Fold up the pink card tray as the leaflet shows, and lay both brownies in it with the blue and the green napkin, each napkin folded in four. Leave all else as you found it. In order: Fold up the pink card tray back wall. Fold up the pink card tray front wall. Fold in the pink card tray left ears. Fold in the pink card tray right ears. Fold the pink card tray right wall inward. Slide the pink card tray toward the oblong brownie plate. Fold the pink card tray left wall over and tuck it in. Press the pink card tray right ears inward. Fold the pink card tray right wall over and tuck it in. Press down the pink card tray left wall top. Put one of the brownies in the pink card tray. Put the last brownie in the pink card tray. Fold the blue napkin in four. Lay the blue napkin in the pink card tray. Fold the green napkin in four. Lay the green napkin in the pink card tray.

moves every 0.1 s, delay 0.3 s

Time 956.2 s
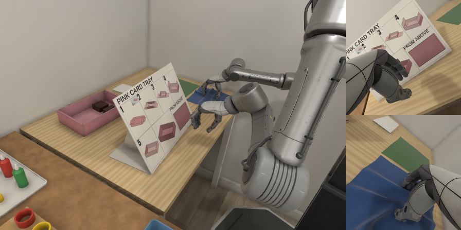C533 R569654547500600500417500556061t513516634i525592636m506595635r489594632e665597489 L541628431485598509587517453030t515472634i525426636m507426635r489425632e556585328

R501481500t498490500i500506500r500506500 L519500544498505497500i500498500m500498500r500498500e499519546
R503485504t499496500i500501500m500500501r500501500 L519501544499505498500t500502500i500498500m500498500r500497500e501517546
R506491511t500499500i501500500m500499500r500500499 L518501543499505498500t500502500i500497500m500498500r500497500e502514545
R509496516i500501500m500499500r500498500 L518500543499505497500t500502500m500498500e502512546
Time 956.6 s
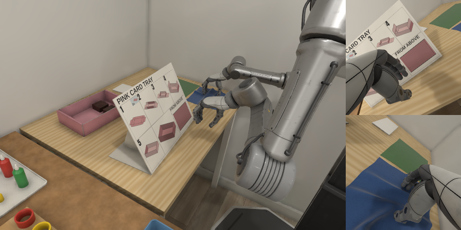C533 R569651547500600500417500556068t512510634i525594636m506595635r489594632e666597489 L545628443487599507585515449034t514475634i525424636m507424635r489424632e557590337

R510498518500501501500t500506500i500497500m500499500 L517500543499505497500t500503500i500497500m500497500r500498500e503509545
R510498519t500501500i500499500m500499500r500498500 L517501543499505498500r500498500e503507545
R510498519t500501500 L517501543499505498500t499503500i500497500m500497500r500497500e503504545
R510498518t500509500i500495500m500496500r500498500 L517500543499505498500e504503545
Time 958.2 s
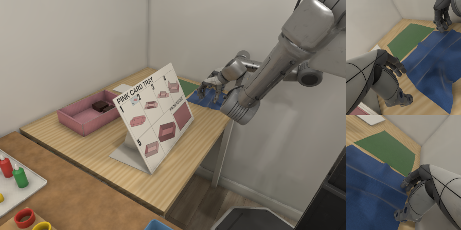C533 R579649567499600501418499557059t512513634i525588636m506589635r489589631e671592501 L560642516498600501574502433056t513485634i525413636m507413636r488412632e563592411

R500503497 L498514497e497498503
R500502498 L499511497
R500501499
hold
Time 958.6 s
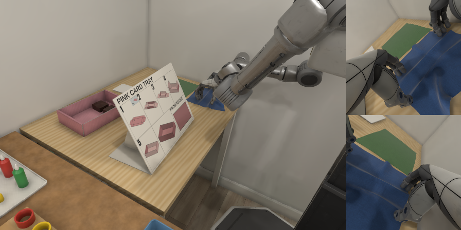C533 R579652567499600501418499557059t512513634i525588636m506589635r489589631e671592500 L559650526499600501574501433059t512487634i525412636m507412636r488411632e559586422

hold
hold
hold
hold
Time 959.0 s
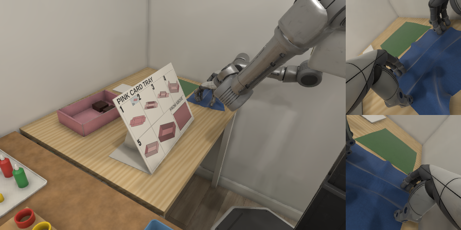C533 R579652567499600501418499557059t512513634i525588636m506589635r489589631e670592500 L559652526499600501574502433059t512487634i525412636m507412636r488411632e559586422

R499498497
L499499498
hold
hold
hold
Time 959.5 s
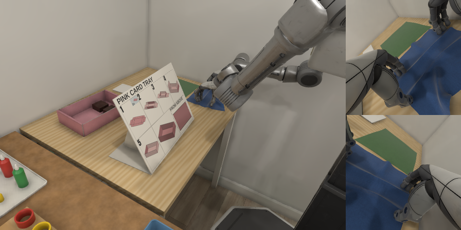C533 R579652566499600501418499557059t512513634i525588636m506589635r489589631e670592500 L559652526499600501574502433059t512487634i525412636m507412636r488411632e559586422

R502500500500500501500 L501501501
R503502502 L502503502501500501500e498495507
R502503502 L502503501e495494507
R500503500 L500503500e495495505
R500504498 L499504499
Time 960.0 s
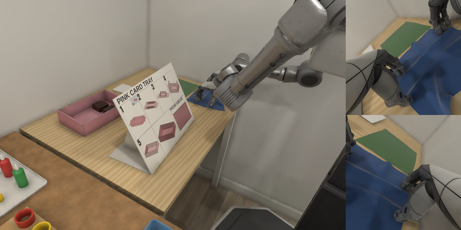C533 R579652567498600501418498557059t512513634i525588636m506589635r489589631e671593500 L559652526499600501574502433059t512487634i525412636m507412636r488411632e559586422

R500503498 L500503498
R501502499 L500502498
R500502499
hold
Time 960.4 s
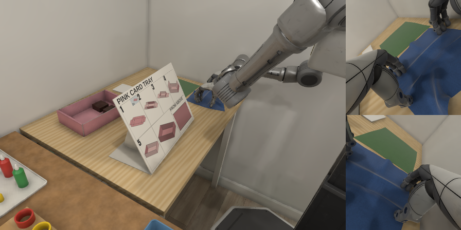C533 R580654567498600501418498557059t512513634i525588636m506589635r489589631e670592500 L559654527498600502574503433059t512487634i525412636m507412636r488411632e558584424

hold
Lt500501500
hold
Rt500502500i500498500m500498500r500498500 Lt500498500i500502500m500502500r500502500
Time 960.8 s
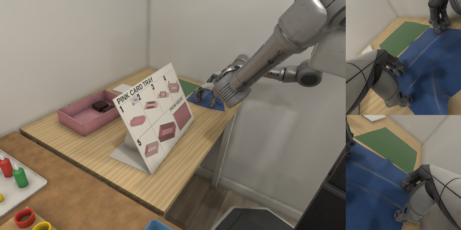C533 R579654567498600501418498557060t512513634i525588636m506589635r489589631e670592500 L559654527498600502574502433058t512487634i525412636m507412636r488411632e558584424

Rt501506500i500495500m500495500r500495500 Lt501495500i500505500m500505500r500505500
Lm500505500
Ri500495500m500495500r500495500 Li500505500m500505500r500505500
Rt501505500i500495500m500495500r500495500 Lt501495500i500506500m500505500r500505500
Ri500494500m500495500r500495500 Li500506500m500505500r500506500
Ri500494500m500495500r500495500 Lt501495500i500506500m500505500r500506500
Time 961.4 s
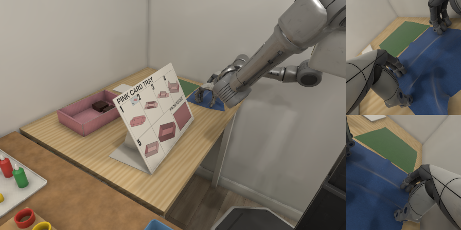C533 R580654567498600501418498557054t513515634i525584636m506585635r489585631e670592501 L559654526499600501574502433053t513486634i525416636m507416636r488415632e558584424

Rt501505500i500494500m500495500r500495500 Lt501495500i500506500m500505500r500506500
Ri500494500m500495500r500495500 Lt501495500i500506500m500505500r500506500
Rt501505500i500494500m500495500r500495500 Lt501494500i500506500m500505500r500506500
Rt501505500i500494500m500495500r500495500 Li500506500m500506500r500506500
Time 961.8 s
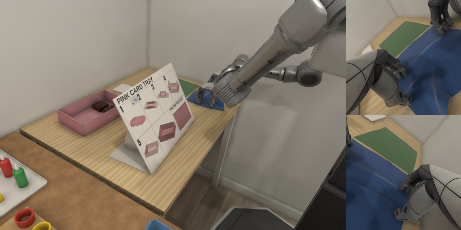C533 R580654567498600501418498557045t513517634i525577636m506579635r489579631e670592501 L559654526499600501574502433045t513484634i525423636m507422636r488422632e558584424

Rt501505500i500494500m500495500r500495500 Lt501494500i500506500m500506500r500506500
Rt501506500i500494500m500495500r500495500 Lt501494500i500506500m500506500r500506500
Rt501506500i500493500m500495500r500495500 Lt501493500i500506500m500506500r500506500
Rt501506500i500493500m500495500r500495500 Lt501493500i500507500m500506500r500506500
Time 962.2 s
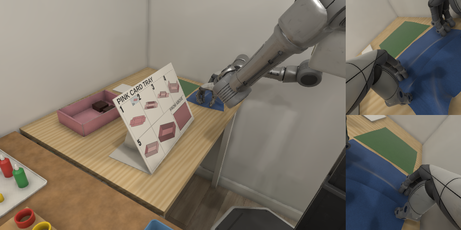C533 R580654567498600501418498557035t513520634i525570636m506572635r489573631e670592501 L559654526499600501574502433035t513482634i525431636m507429636r488430632e558584424

Rt501506500i500493499m500495500r500495500 Lt501493500i500507499m500506499r500506500
Rt501506500i500493499m500495500r500495500 Lt501493500i500508499m500506500r500506500
Rt501506500i500494500m500495500r500495500 Lt501493500i500507499m500505500r500506499
Rt501506500i500495500m500495500r500495500 Lt501493500i499506499m500505500r500506499
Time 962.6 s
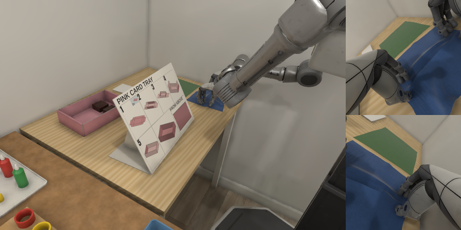C533 R579654567498600501418498557023t514525634i525562636m506566635r489566631e670592501 L559654526499600502574502433024t514477634i525438636m507437636r488438632e558584424

Rt501507500i500495499m500495500r500495500 Lt501492500m500506500r500505500
Rt501507500m500494500r500495500 Lt501492500m500506500
Rt501507500m500494500r500495500 Lt501492500
Rt501508500m500494500r500495500 Lt501492500i500501500
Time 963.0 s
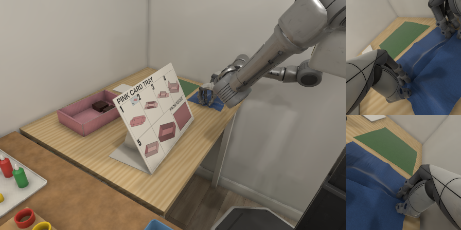C533 R580654567498600501418498557011t515529634i525555636m506560636r489560631e670592501 L559654526498600502574502433010t515471635i525446635m507444636r488446631e558584424

Rt501506499i499498499m500499499 Lt501492500
Rt501511497i499496498m500498498 Lt501492500
Rt502514496i498494498m500496498 Lt501493499
Rt501513496i498494498 Lt501492497i499503499m499502498
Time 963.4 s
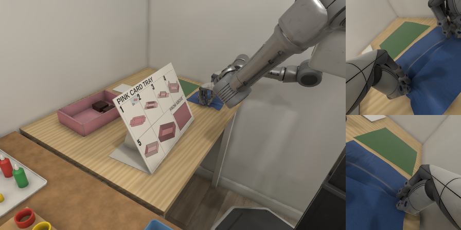C533 R580654567498600501418498557003t516534635i525552635m506553636r489553631e670592501 L559654526498600502574502433000t516464635i525448635m507449636r488448632e558584424

Rt501513497 Lt502487496i499505498m499504498
Rt501513496 Lt502487496i499506498m499504498
Rt501513496 Lt501488496
Rt501513496 Lt501488496
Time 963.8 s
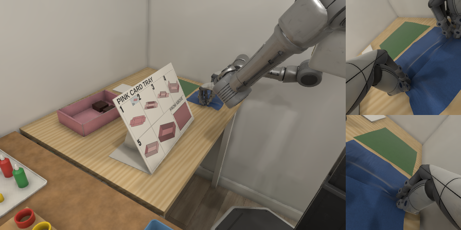C533 R580654567498600501418498557000t516536635i525551635m507553636r489552631e670592501 L559654526498600502574502433000t517459635i525449635m507448636r488449632e558584424

Rt501513496 Lt501488496
Rt501513496 Lt501488496
Rt501513496 Lt501488496
Rt501513496 Lt501488496
Rt501514496 Lt501488496
Rt501514496 Lt501488496
Rt501514496 Lt501488496
Rt501514496 Lt501488496
Rt501513496 Lt501488496
R501500498t501511497i499498499m500499499r500502500 L499500498t501491497i499502499m500501498r500498500
R501497498t501510498i500501500m500501499r500503500 L499496498t501494498i500499500m500499499r500497500
R500494499t501505500i501510502m500507500r500508500 L497493501t500499500i500494501m500494500r500494500
R499491500t500501500i501514501m500511500r500508500 L494491503t499503500i500490501m500490500r500492500
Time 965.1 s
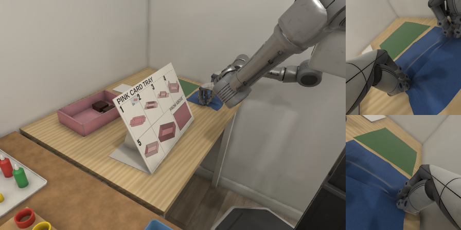C533 R579654567498600501418498557000t516536635i525551635m507552636r489552631e670592500 L559654527498600502574503433000t517458635i525450634m506449636r488449632e558584424

R499493499t499496499i500519500m499514499r500511500 L494493503t499506499i500490500m500488500r500492499
R500496499t499491499i500516499m499513499r500508499 L497496501t499509499i500486500m500488500r500492499
Rt498489500i500513500m500511500r500509500 Lt498511500i500485500m500489500r500491500
Rt498489500i500510500m500510501r500510500 Lt498511500i500486500m500489500r500490501
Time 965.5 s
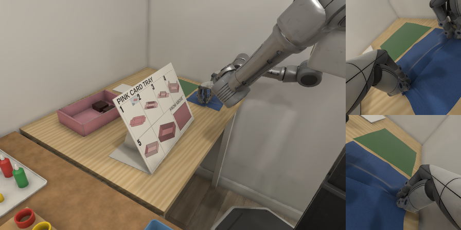C533 R579652568498600501418498557004t517539635i525557637m507560636r489559631e671592501 L558652527498600502574503433000t517459635i525445636m506443635r488442631e557584424

Rt498489500i500509500m500510501r500511501 Lt498511500i500488500m500489500r500489501
Rt499491500i500508500m500508500r500512500 L500499498t498511500i500489500m500489500r500489500
Rr500510500 Li500492500r500489500
Rr500506500 Lr500492500
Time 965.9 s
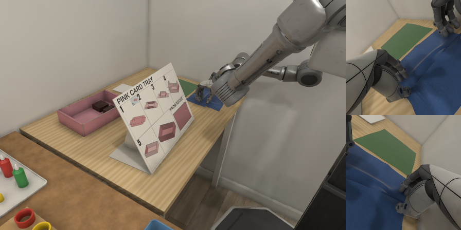C533 R579652568498600501418498557033t515527634i525576636m506575635r489571631e671592501 L557651528498600502574503433027t515471634i525428635m506428635r488431631e556583425

Lt500502500
Rt501504500i500496500m500497500r500496500 L501500499
Rt501506500i500498500m500499500r500496500 L502500499499500499500
R501500498t500502500r500499500 L503501499498500498500
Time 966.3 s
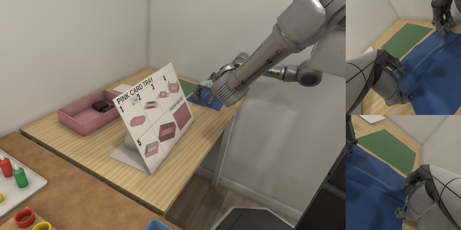C533 R579652568498600501418498557049t513518634i525583635m506583635r489584631e671592501 L557651528498600502574503433048t513481634i525417635m506417635r488417631e556583425

R501500498500500499500t500503500i500497500m500497500r500498500 L503501499498500497500
R501500498t501505500i500495500m500493500r500495500 L502502498
R500500499i500495500m500495500 L501503498
R501501499t501505500i500495500m500495500r500495500 L501505498
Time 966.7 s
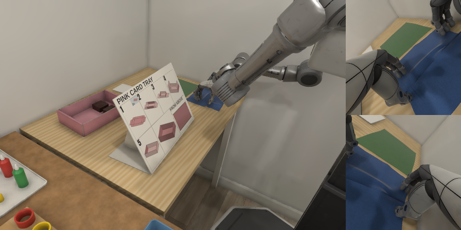C533 R579652568498600501418498557043t514522634i525581635m506582635r489581631e671592501 L558652528499600500574501433049t513482634i525416635m506417635r488416631e557583425

R501502499t500500499i500499500m501500500r500495500 L501505499e498496505
R501504499t500505499i500497500m500498500 L500504499e496495506
R500505498t500501500i500499500m500499500r500499500
R499504498t500499500m500499500
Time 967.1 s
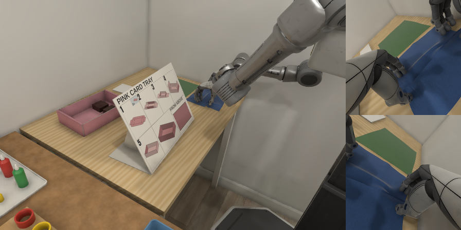C533 R580652568499600501418499557033t515526634i525576635m506576635r489576631e671592501 L558653528501600499574499433049t513482634i525416635m506417635r488416631e558583426

R499502499t500503499i500496499m500498499r500496500 Lm501499501
R500501499t500508498i500494498m500497499r500495500
Rt500509499
Rt500506499i500497500 Li500499501
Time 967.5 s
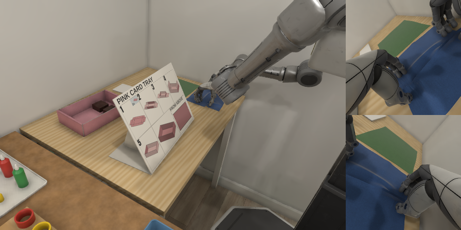C533 R580654567499600501418499557028t515529634i525573635m506574635r489572631e670592500 L559654528501600500574499433049t513482634i525417635m506417635r488416631e556582427

Rt499503499m500498500r500499500 Lm500498501
Rt499502499i500498500r500498500
Rt499500500i500499500
Rt499497501
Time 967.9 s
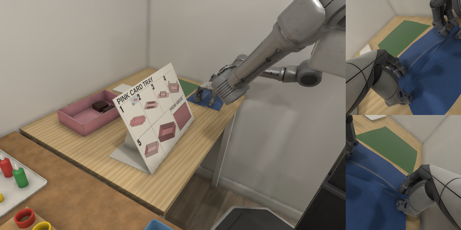C533 R580655567499600501418499557017t516537632i525568634m507571634r489568631e670592501 L559654528501600500574499433049t513482634i525417635m507417635r488416631e556582427

Rt499496502i500501501m500500501r500499500 Lm500498501
Li500498500
Rt499497501i500502501r500499500
Rt500501500i500499500m500498500r500498500 Lt500497500i500503500m500502500r500503500
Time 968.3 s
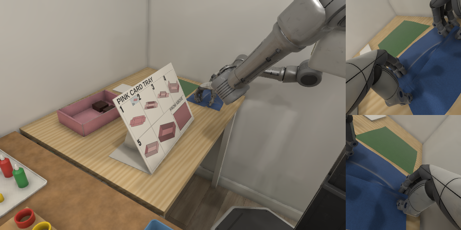C533 R580655567499600501418499557016t516536632i525566634m507570634r489566631e670592500 L559654528501600500574500433049t513482634i525417636m507417635r488416631e556582427

Rt500505499i500496499m500497499 Lt501495500i500505500m500505500r500505500
Rt500507498 Lt501495500i500506500r500505500
Rt500506499i500497499m500498500r500499500 Lt501495500i500506500m500505500r500505500
Rt500503499 Lt501496500i500506500m500505500r500505500
Rt499502500i500498500m500499500r500499500 Lt501496500i500506500m500505500r500505500
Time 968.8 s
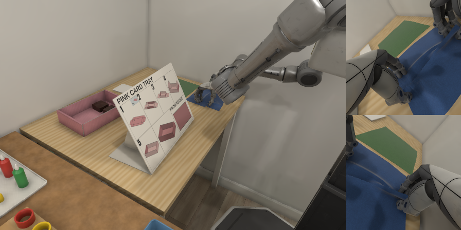C533 R580655567499600501418499557012t517538633i525565634m506567634r489564631e670592500 L558654528501600500574500433043t514479634i525419636m507420635r488419631e556582427

Rt499502500m500499500r500499500 Lt501496500i500506500m500505500r500505500
Rt499502500m500499500r500499500 Lt501496500i500506500m500505500r500505500
Rt499502500i499498500m500498500r500498500 Lt501496500i500507500m500505500r500505500
Rt499502499m500498500 Lt501496500i500507500m500505500r500505500
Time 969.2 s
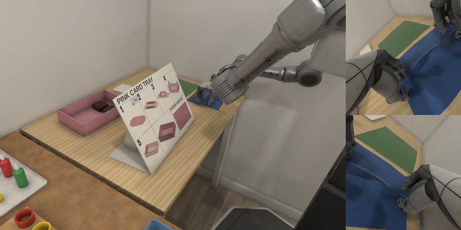C533 R580655567499600501418499557006t517542632i525562634m506566634r489563631e670592500 L558654528501600500574500433032t515474634i525425636m507426635r488426631e556582427

Rt499502499i500498499m500498500r500498500 Lt501496500i500507499m500505500r500505500
Rt499502499m500498500r500498500 Lt501496500i500507499m500505500r500505500
Rt499502500i500498500 Lt501496500i500506500m500505500r500505500
Rt499502500 L500502498t501495500i500504500m500505500r500506500
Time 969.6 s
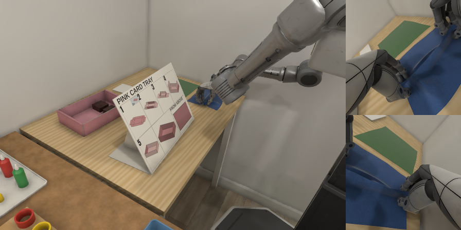C533 R580655567499600501418499557002t518544632i524560634m506564634r489561631e670592500 L558654528501600500574500433021t515469634i525432636m507432635r488432631e556582427

Rt499502500 Lt501495500i500505500m500505500r500506500
Rt499503499i500498499m500499500r500499500 Lt501495500i500505500m500505500r500506500
Rt500503499i500497499m500498500 Lt501495500i500505500m500505500r500506500
Rt500503499 Lt501494500i500506500m500506500r500506500
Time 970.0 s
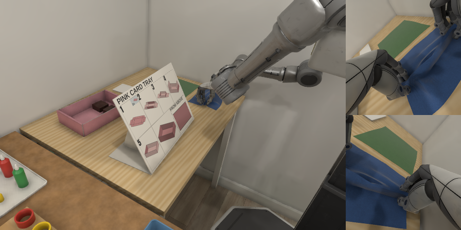C533 R580655567499600501418499557001t518544632i524560634m506562634r489559631e670592500 L559654528501600500574499433010t516465634i525439635m507439635r488439632e556582427

Rt499503499 Lt500498499i499506499m500506499r500505500
Rt500503499r500499500 Lt501496499m500504499
Rt500503499 Lt501491498i499503499
Rt500503499 Lt502486496i499504498m499503498
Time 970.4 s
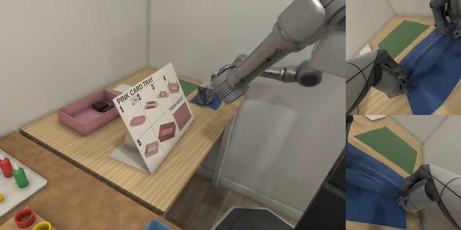C533 R580655567499600501418499557000t518544632i525560634m506561634r489558631e670592500 L559654528501600500574499433003t516463635i526444636m507443636r488446632e556582427

Rt500503499 Lt502485496i499505498
Rt500503499 Lt502486496
Rt500503499 Lt501487496
Rt500503499 Lt501487496
Rt500503499 Lt501487496
Rt500503499 Lt501487496
Rt500503499 Lt501487496
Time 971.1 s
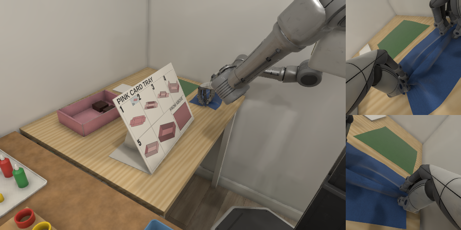C533 R580655567499600501418499557000t518544632i525560634m506561634r489557631e670592500 L559654528501600499574499433000t517461635i525446635m506444636r488449632e556582427

Rt500503499 Lt501487496
Rt500503499 Lt501487496
Rt500503499 Lt501487496
Rt500503499 Lt501487496
Rt500503499 Lt501487496
Rt500503499 Lt501487496
Rt500503499 Lt501487496
Rt500503499 Lt501487496
Rt500503499 Lt501487496
Rt500503499 Lt501487496
R500496499t500503499 L499498498t501487496
R500491499t500503499 L499493498t501487496
R500487499t500503499 L499489498t501488496
R500486498t500503499 L499487497t501488496
R500486498t500503499 L500487497t501488496
R500487499t500503499 L500487498t501488496
R494485499t500503499 L496485496500499500500t501488496
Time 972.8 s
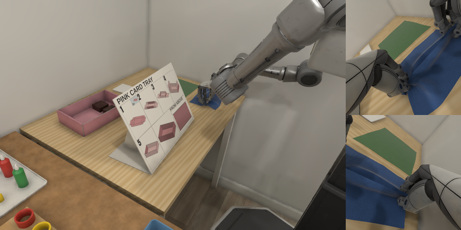C533 R580652568499600501418499557000t518544632i525559634m506561635r489557631e671592501 L558652528501600499574499433000t517459635i525446636m506445635r489449632e555582426

R487483498500498499500t500503499 L491483493500497501500t501488496
R483481496500497499500t500503499 L489482492500496501500t501488496
R483481495500497500500t500503499 L489482492500496500500t501488496e489497497
R483481496500497500500t500503499 L489481491500496500500t501488496
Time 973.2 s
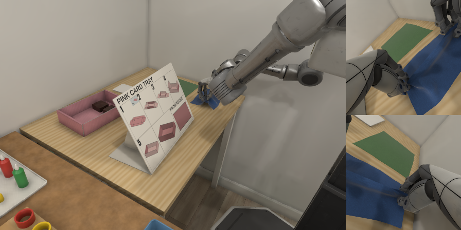C533 R579647567499600501418499557000t518544632i525559634m506561635r489557631e671592502 L558647527501600500574499433000t517459635i526446636m506445635r488449632e553582425

R484481496500497500500t500503499 L489481491500496500500t501488496
R483481497500497500500t500503499 L489481492500495500500t501488496
R483482496500497500500t500503499 L489482492500495501500t501488496
R483481497500497500500t500504499 L489481491500496501500t501489496
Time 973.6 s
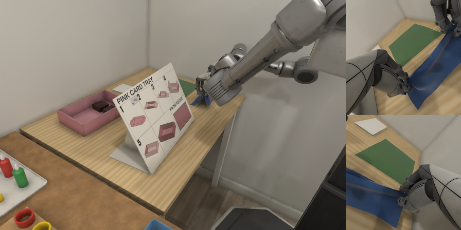C533 R572639566500600500416499554000t518544632i525559634m506561635r489557631e667590505 L553639524501600500578499438000t517459635i526446636m506445635r488449632e549582422

R484482496t500504499 L489482491500496500500t501489496
R489486497500498500500t500504499 L492488493t501489496
Rt500504499i499497499 L497495496t501489497
R500498500t500503499 Lt501489497
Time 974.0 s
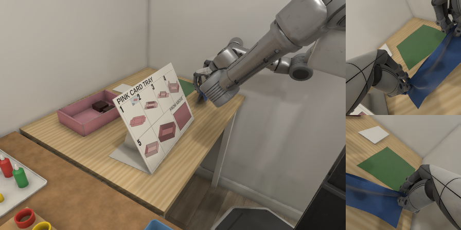C533 R565632565500600500413500550000t518544632i525559634m506561635r489557631e662588508 L548631521500600500582500443000t517459634i526445636m506445635r488449632e546581420

R501499500t500504499 Lt501489497
Rt500504499 Lt501489496
Rt500504499 Lt501489496
Rt500504498m500498499r500499500 Lt501489496
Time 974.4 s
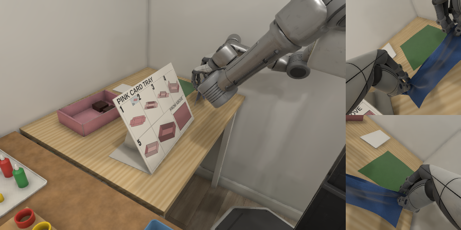C533 R562629565500600500413500548000t518545632i524560634m506561635r489557631e660587509 L546628520500600500583500445000t517459634i526445636m506445635r489449632e545581419

Rt500504498i500496499 Lt501489496
Rt500504499 Lt501489496
Rt500504499m500498500 Lt501489496
Rt500504499 Lt501489497
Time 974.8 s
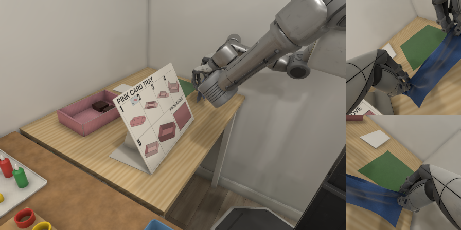C533 R562629565500600500413500548000t518545632i524560634m507561635r489557631e660587509 L546629520500600500583500445000t517459634i526445636m506445635r488449632e545581420

Rt500504499 Lt501489497
Rt500505498 Lt501489497
Rt500505498i499496499 Lt501489496
Rt500505498 Lt501489496
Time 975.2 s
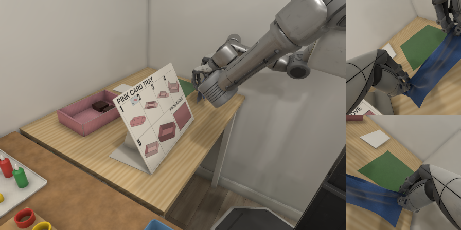C533 R562629565500600500413500549000t518544633i525559634m507561635r489556631e660587509 L547629520500600500583500445000t517459634i526445636m506445635r488449632e545581420

Rt500505499 Lt501489496
Rt500505499 Lt501489496
Rt500506498m500498499r500499500 Lt501489496
Rt500506498i499496499m500497499 Lt501489496
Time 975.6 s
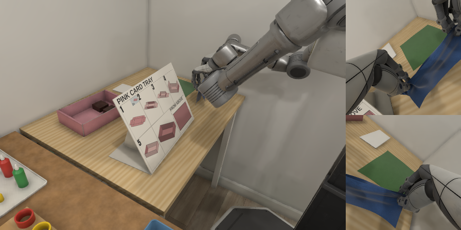C533 R562629565500600500413500549000t518544633i525559635m507560635r489556631e660587509 L547629520500600500583500445000t517459634i526445636m506445635r488449632e545581420

Rt500506498 Lt501489497
Rt500506498 Lt501489497
Rt500506498i499495498r500499500 Lt501489496
Rt500506498 Lt501489496
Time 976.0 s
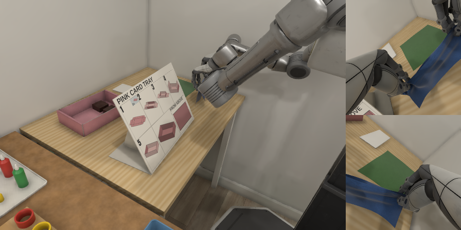C533 R562629565500600500413500549000t518544633i525559635m507560635r489556631e660587509 L547629520500600500583500445000t517459634i526445636m506445635r488449632e545581420

Rt500506498 Lt501489496
Rt500506498 Lt501489496
R500499499501500502500t500506498 L500499498501500502500t501489496
R500501498503500506500t500506498 L500501498504500506500t501489496
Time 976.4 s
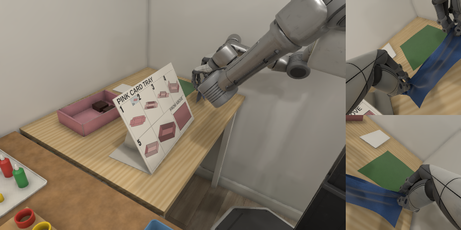C533 R562629565500600500413500549000t518544633i524558635m507560635r489555631e660587509 L547629520500600500583500445000t517458634i526445636m506445635r488449632e545581420

R501502497505500510500t500506498 L501503498507501509500t501489497e499502495
R502503496507500512500t500506498 L502504498508501511500t501489497
R501503496507500513500t500506498 L502503498508501512500t501489497
R501504496507500513500t500506498 L502504499508501512500t501489496
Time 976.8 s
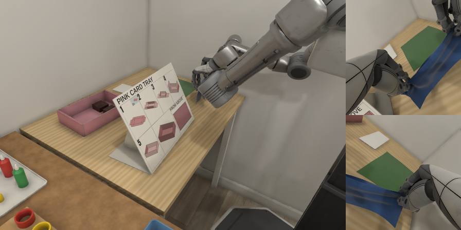C533 R562629565496600502413496549000t518544633i524559635m507560635r489554631e661588508 L546629520497600502583504445000t517458634i526445636m506445635r488449632e545582419

R501504497507499512500t500506498 L501504499508501511500t501489496
R501505497507499512500t500506498 L501504499508502511500t501489496
R501505497507500512500t500506498 L502504499509502511500t501489496
R500505496507500513500t500506498 L501505499509501511500t501489496
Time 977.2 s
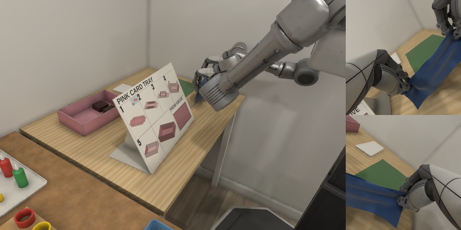C533 R561630564478597511415476547000t518544633i524559635m507560635r489554631e667592500 L546630521480597514580524445000t517458634i526445636m506445636r488449632e546583416

R500504496507500513500t500506498 L502504499508501511500t501489496e503501502
R501504497506500512500t500506498 L501504499508501512500t501489496e502500503
R500504497506500511500t500506498 L501503499507501510500t501489497e503500503
R500502498t500506498 L501502499504501506500t501489497
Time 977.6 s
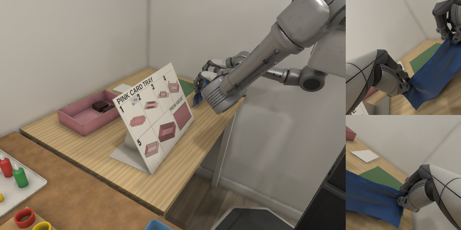C533 R561632564462590521421457543000t518544633i524558635m507560635r489554631e671595493 L546632521465590526574543448000t517458634i526445636m506445635r489449632e548585415

Rt500506498 L500500499t501489496
Rt500506498 Lt501489496
Rt500506498 Lt501489496
Rt500506498 Lt501489496
